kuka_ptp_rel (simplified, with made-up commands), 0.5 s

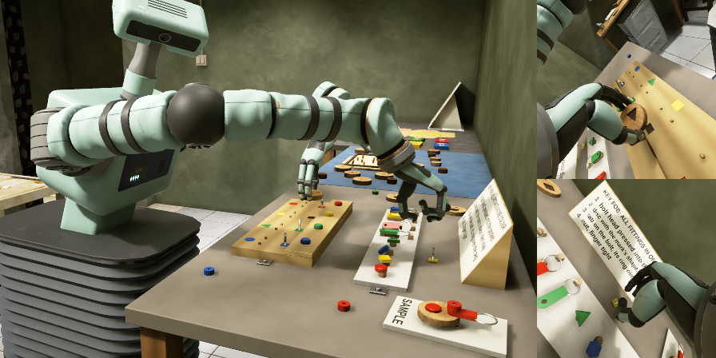R joints 119 38 -90 60 101 -64 59, 750 -45 863, 0 1 -100, 98 22 0, 7, tips 14 25 90, 15 53 91, 5 37 62. L joints 98 57 -58 104 128 -78 0, 523 40 876, 0 1 -100, -2 100 1, 46, tips 13 -11 104, 20 -69 106, 5 -70 105. Torso joints 91. Base. Camera 776 -846 1118, -35 91 -23, 93 37 1

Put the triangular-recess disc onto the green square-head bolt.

R: PTP_REL {A1 -0.23, A2 -4.41, A3 -5.77, A4 -7.33, A5 -0.62, A6 -0.37, A7 10.34}
R: GRIP(7.0)
L: PTP_REL {A1 2.53, A2 -16.17, A3 -0.85, A4 -13.04, A5 8.37, A6 -9.84, A7 -16.25}
L: GRIP(31.7)
SET_torso({t1 -1.1})
